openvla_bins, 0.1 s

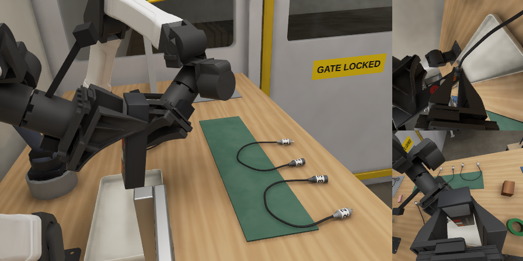R -94 -24 477, 81 31 51, 34 47 -82, 55. L -126 33 587, -49 80 -33, 57 59 57, 13. Camera 1255, -6 -89 -45

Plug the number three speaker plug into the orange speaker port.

128 128 128 128 128 128 171 128 128 128 128 128 128 29
